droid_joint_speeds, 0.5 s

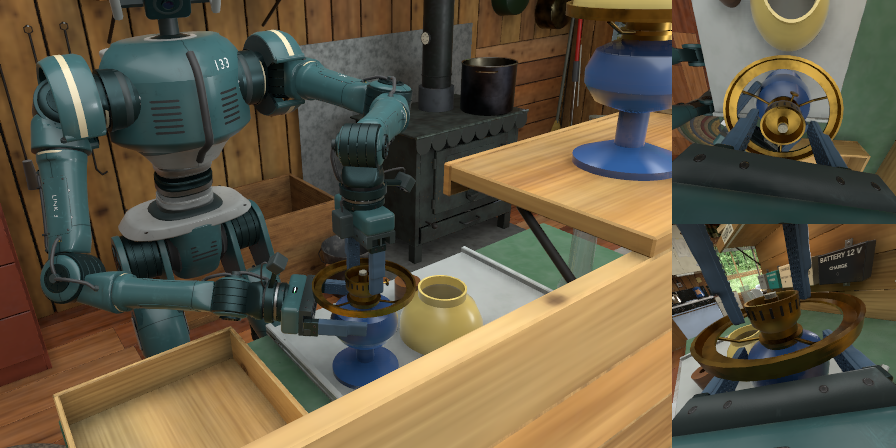R joints 27 16 -47 84 -101 11 -50, 558 60 129, 63 77 -9, 78 -63 1, 104. L joints 84 14 -82 64 -98 93 130, 563 65 192, 0 -1 -100, 98 -18 0, 68. Torso joints 440. Base. Camera 1185 -395 642, -76 50 -42, 57 82 -4

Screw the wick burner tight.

[0.00, 0.00, 0.00, 0.00, 0.00, 0.00, 0.00, 0.14, -0.02, -0.02, 0.03, -0.02, -0.03, 0.02, 1.04, 0.38, 0.000, 0.000, 0.000, 0.000]
